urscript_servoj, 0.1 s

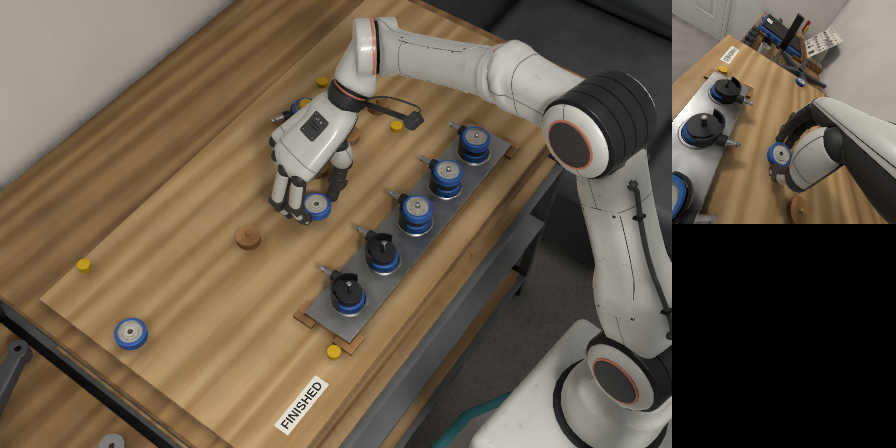R joints 7 24 94 18 79 -129, 618 66 59, 0 0 -100, 16 99 0, 41, tips 22 34 176, 34 96 178, 9 97 178, -14 58 83, -30 58 75. Torso joints 379. Base. Camera 5 650 1190, 40 -41 -82, -72 -69 -1
servoj([0.1239, 0.4124, 1.6410, 0.3206, 1.3779, -2.2448])
rq_move(178)
set_thumb([0.022, 0.034, 0.176])
set_index([0.034, 0.096, 0.178])
set_middle([0.009, 0.097, 0.178])
set_ring([-0.014, 0.058, 0.083])
set_little([-0.030, 0.058, 0.075])
set_torso([0.379])
set_base([0.000, 0.000, 0.0000])

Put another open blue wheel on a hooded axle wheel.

servoj([0.1410, 0.2558, 1.7893, 0.3649, 1.2964, -2.1188])
rq_move(205)
set_thumb([0.023, 0.048, 0.173])
set_index([0.033, 0.089, 0.176])
set_middle([0.009, 0.089, 0.175])
set_ring([-0.015, 0.059, 0.081])
set_little([-0.030, 0.059, 0.073])
